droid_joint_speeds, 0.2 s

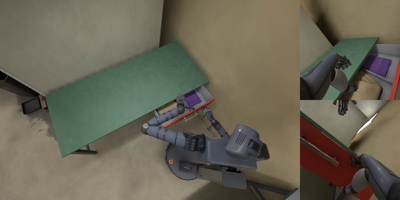R joints -7 17 -29 88 -36 11 46, 471 -38 733, 57 42 -71, 57 42 70, 83, tips 15 -2 124, 21 96 126, 4 97 125, -13 96 122, -28 96 107. L joints 27 71 -42 137 28 -60 73, 465 236 967, 21 -20 -96, -98 -5 -21, 61, tips 15 -9 124, 21 -85 125, 4 -85 125, -13 -85 121, -27 -88 109. Torso joints 721. Base. Camera -61 495 2183, 38 4 -92, 13 -99 1

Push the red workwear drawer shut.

[0.24, -0.13, -0.09, -0.23, 0.00, -0.04, 0.00, 0.11, 0.000, 0.000, 0.000, 0.000, 0.000, 0.000, 0.000, -0.004, -0.005, 0.000, 0.000, 0.000, -0.003, 0.007, 0.000, 0.00, 0.00, 0.00, 0.00, 0.00, 0.00, 0.00, 0.36, 0.000, 0.000, 0.000, 0.000, 0.000, 0.000, 0.000, 0.000, 0.000, 0.000, 0.000, 0.000, 0.000, 0.000, 0.000, 0.000, 0.000, 0.000, 0.00]
